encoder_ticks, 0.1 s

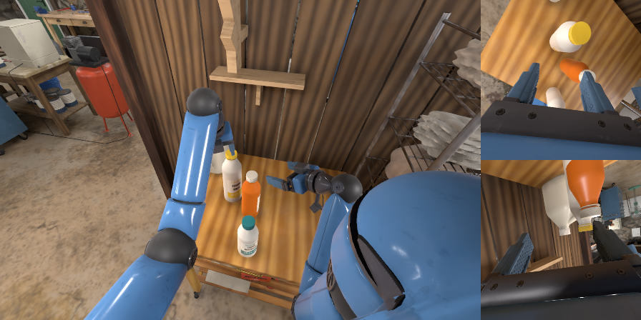R joints 52 1 138 51 -95 -36, 446 -402 1123, 87 15 -47, -17 99 0, 94. L joints -43 59 75 0 -114 -155, 562 -237 1198, 24 -23 -94, -33 -93 14, 64. Torso joints 711. Camera 101 -42 1641, 62 -36 -69, -50 -86 0
2638,2058,3620,2629,972,1644,94,1557,2716,2896,2051,755,283,64,711

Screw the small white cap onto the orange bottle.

done
